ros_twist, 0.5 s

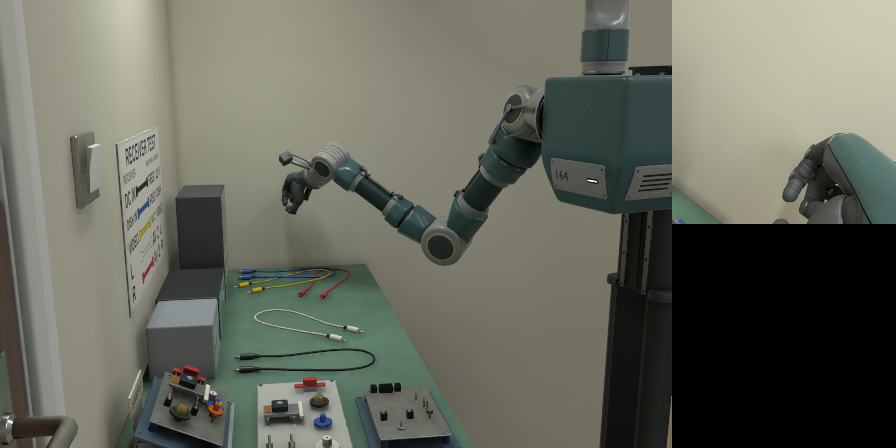R 416 -692 176, 27 -32 -91, -3 -94 33, 7, tips 17 31 107, 18 63 108, 6 43 74, -10 40 66, -22 39 60. Base. Camera 874 922 495, -34 -92 -21, -94 35 -1

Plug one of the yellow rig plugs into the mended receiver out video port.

twist: {linear: {x: -0.008, y: 0.011, z: -0.042}, angular: {x: 0.49, y: -0.32, z: -0.36}}
gripper: {position: 0.007}
thumb: {thumb_x: 0.000, thumb_y: 0.000, thumb_z: 0.000}
index: {index_x: 0.000, index_y: 0.000, index_z: 0.000}
middle: {middle_x: 0.000, middle_y: 0.000, middle_z: 0.000}
ring: {ring_x: 0.000, ring_y: 0.000, ring_z: 0.000}
little: {little_x: 0.000, little_y: 0.000, little_z: 0.000}
cmd_vel: {linear: {x: 0.000, y: 0.000}, angular: {z: 0.000}}
